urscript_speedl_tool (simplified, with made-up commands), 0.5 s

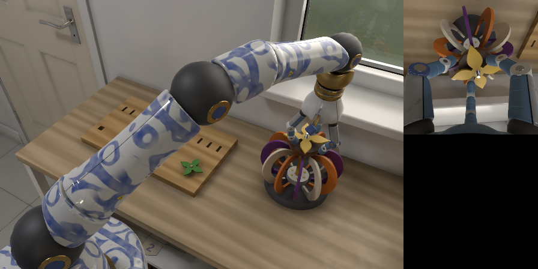R 254 625 654, -3 100 9, -51 -9 86, 60, tips 0 -37 146, 33 19 147, -33 19 147. Base. Camera 816, -1 68 73, 100 2 0

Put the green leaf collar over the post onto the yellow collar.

speedl(in_tool([0.081, 0.077, -0.029, 0.03, 0.04, -0.48]), a=5)
rq_move(151)
set_thumb([0.000, 0.000, 0.000])
set_index([0.000, 0.000, 0.000])
set_middle([0.000, 0.000, 0.000])
set_base([0.000, 0.000, 0.000])
